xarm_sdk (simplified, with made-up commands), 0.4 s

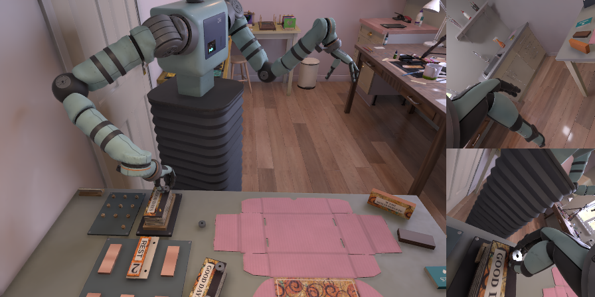R 69 -433 899, 1 0 -100, 13 99 0, 16, tips 13 25 104, 20 54 105, 5 52 105. L 525 183 1116, 0 0 -100, -100 0 0, 81, tips 13 10 103, 18 -89 104, 3 -90 105. Base. Camera 527 -976 1519, -34 75 -57, 92 40 -3
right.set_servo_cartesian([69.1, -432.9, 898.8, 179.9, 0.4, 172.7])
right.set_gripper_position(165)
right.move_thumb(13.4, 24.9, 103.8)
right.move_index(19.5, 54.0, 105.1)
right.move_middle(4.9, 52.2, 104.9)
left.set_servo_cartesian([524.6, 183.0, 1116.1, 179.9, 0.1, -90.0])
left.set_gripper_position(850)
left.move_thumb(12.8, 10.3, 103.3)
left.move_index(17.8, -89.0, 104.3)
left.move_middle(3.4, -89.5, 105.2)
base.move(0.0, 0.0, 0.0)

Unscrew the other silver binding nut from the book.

right.set_servo_cartesian([69.9, -432.4, 899.6, 179.9, 0.3, 220.4])
right.set_gripper_position(2)
right.move_thumb(13.4, 36.9, 100.8)
right.move_index(18.5, 47.0, 103.1)
right.move_middle(4.9, 46.2, 102.9)
left.set_servo_cartesian([524.9, 183.4, 1116.0, 179.9, 0.0, -90.0])
